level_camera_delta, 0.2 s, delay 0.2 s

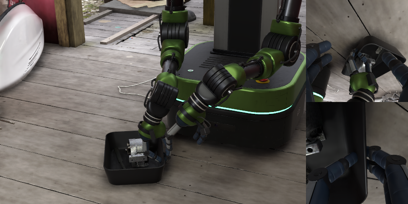R -1 889 1470, 24 97 2, 97 -24 6, 0, tips 0 -7 144, 12 9 146, -12 9 146. L 70 760 1349, -16 94 29, -89 -1 -45, 82, tips 0 50 145, 12 -49 147, -12 -49 147. Camera 939, -1 42 91, 100 3 0

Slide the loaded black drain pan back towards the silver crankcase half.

R441499491500500500500t500519489i500482491m500482491 L500500500500500500501m500500499
